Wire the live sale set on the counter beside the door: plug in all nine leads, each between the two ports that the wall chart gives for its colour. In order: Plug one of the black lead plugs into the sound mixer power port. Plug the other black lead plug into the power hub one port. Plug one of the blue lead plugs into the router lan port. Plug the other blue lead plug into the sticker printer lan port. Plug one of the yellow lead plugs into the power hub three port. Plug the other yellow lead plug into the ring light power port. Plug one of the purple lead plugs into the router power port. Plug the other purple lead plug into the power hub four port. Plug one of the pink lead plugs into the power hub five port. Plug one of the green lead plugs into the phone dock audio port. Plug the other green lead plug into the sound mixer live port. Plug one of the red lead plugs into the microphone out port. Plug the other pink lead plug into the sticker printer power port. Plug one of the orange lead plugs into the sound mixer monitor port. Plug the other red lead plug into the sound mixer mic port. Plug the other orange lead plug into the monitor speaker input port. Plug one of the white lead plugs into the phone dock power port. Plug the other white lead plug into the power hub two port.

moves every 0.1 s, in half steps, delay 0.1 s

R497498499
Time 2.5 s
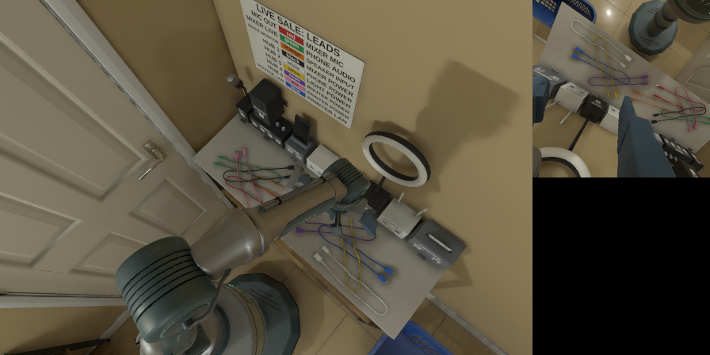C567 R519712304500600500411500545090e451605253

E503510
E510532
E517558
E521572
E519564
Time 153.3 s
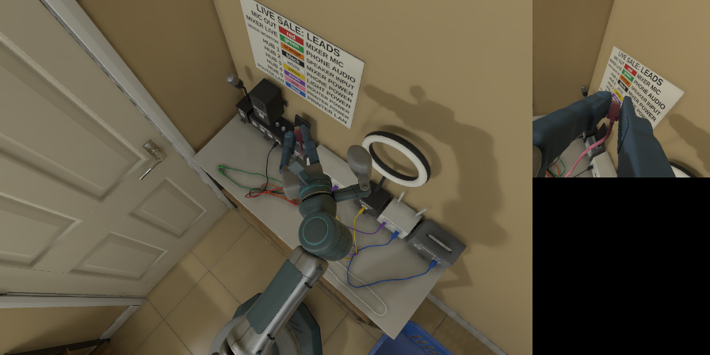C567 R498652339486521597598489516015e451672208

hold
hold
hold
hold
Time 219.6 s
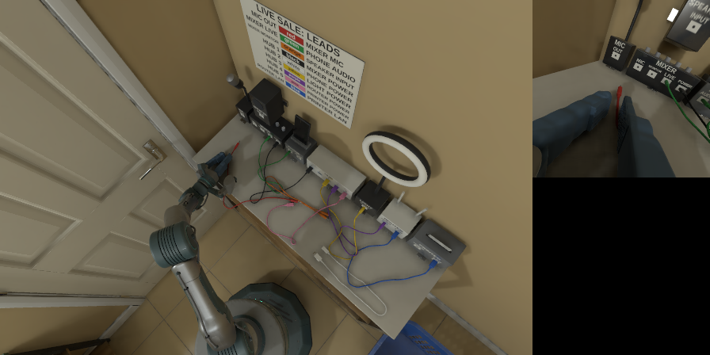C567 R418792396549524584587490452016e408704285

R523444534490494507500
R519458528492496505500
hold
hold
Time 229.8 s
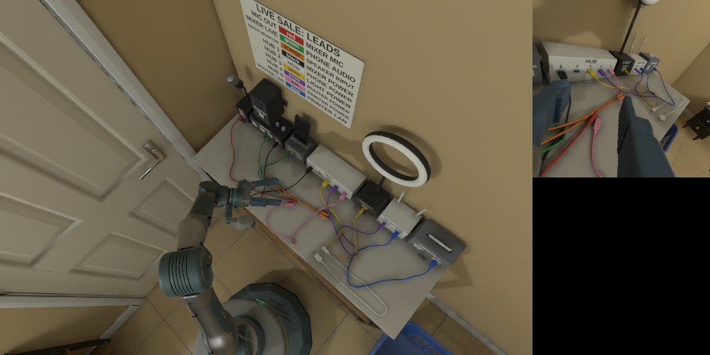C567 R476769334594533497500490400069e426686265

hold
R511510504504494499470
R523526507506490500500
R529550508502488499500
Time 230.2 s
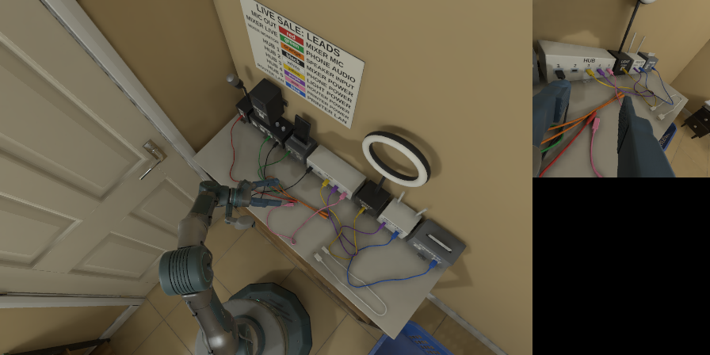C567 R476770334594533497500491400069e426686266

R524566509498488499500
R519562508496488501500
R512546502497492501500
R505524498499496502500
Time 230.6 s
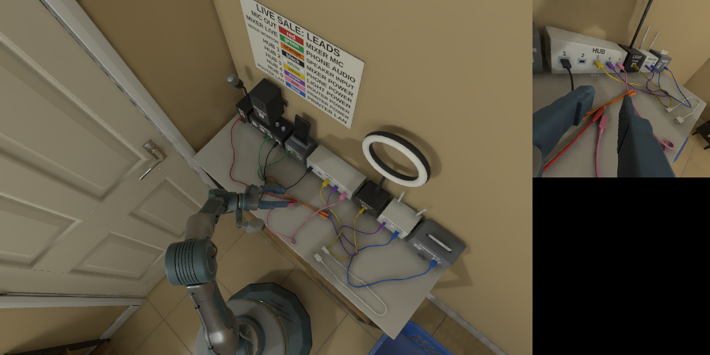C567 R481782337594532505508490401039e427689272

R501506498499498502500
hold
hold
R503502499500490500485
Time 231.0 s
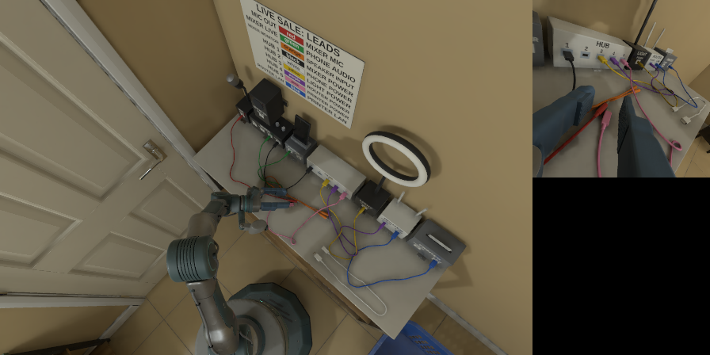C567 R482785337594533506510490401039e427690273

R504506502500480500500
R504506500500474500500
R504504502502474501500
R502506501502474501500
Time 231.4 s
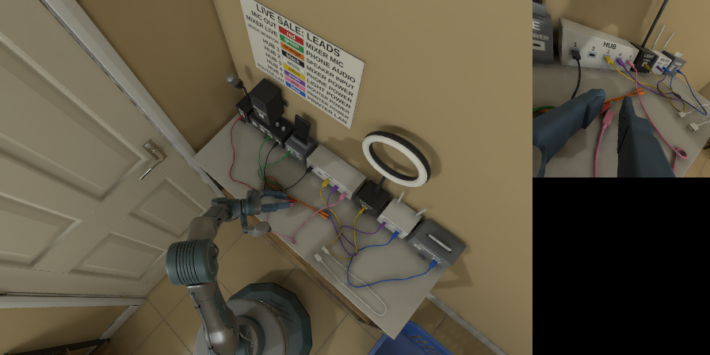C567 R482786338593533517522489403024e428689271

R502508501500474500500
R504516501
R507522501500494500500
R506522502
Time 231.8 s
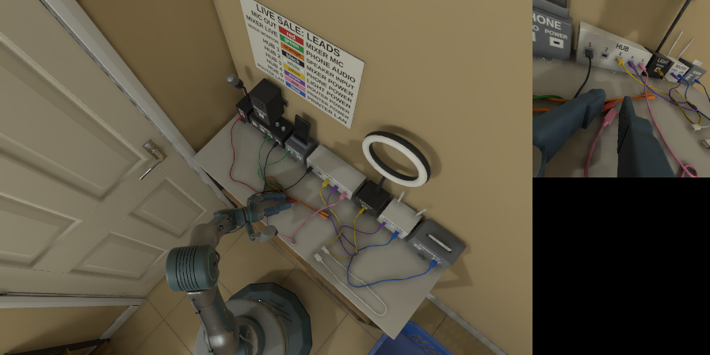C567 R483789338589533532537489408024e429687268

R506518500
R510510498
R515504497
R515504497
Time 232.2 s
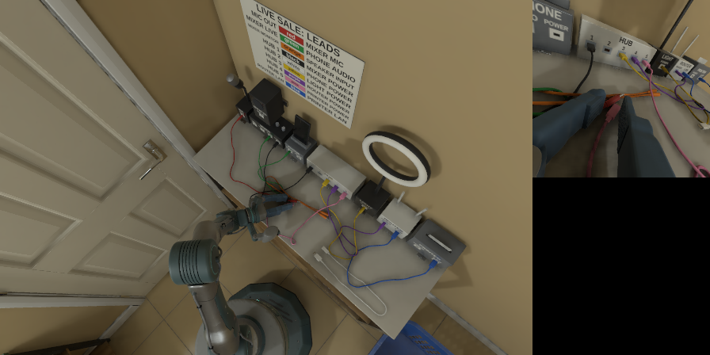C567 R484793339589533533538490408024e430689272

hold
R504508498
R504512498497502500476
hold
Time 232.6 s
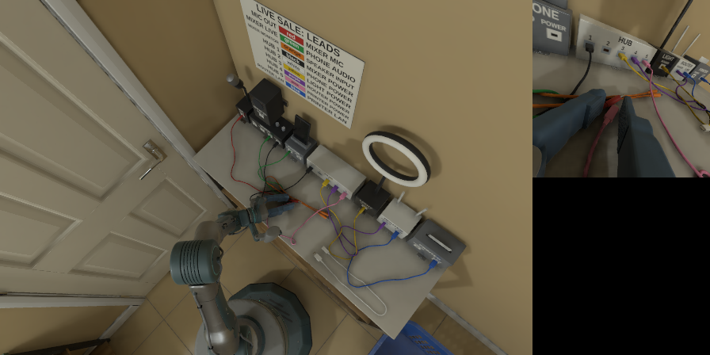C567 R485793339588533533538491408024e431689272

hold
hold
R503506492
hold
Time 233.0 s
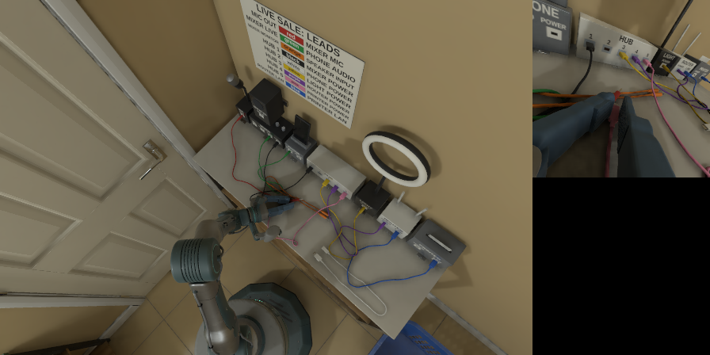C567 R485794340589533533538491408011e431690273

hold
R503506492497500500500
hold
hold
R496498489
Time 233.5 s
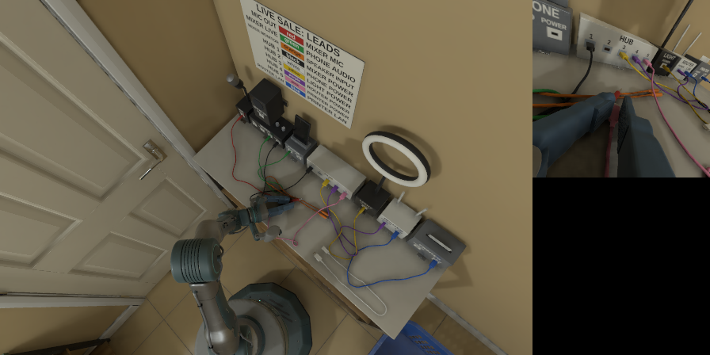C567 R485794340588533533538491408011e431690273

R490486487
R486468486
R486452489501500498500
R495434488508500499500
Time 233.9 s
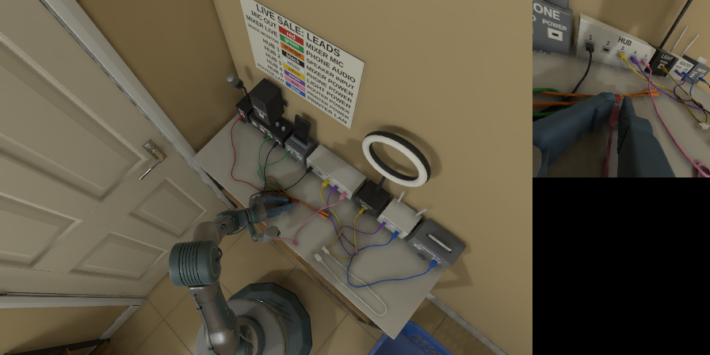C567 R483791338588533532538489408011e430688269

R506418484516502503500
R514396478518500509500
R520380472518498513500
R526374466515496519500
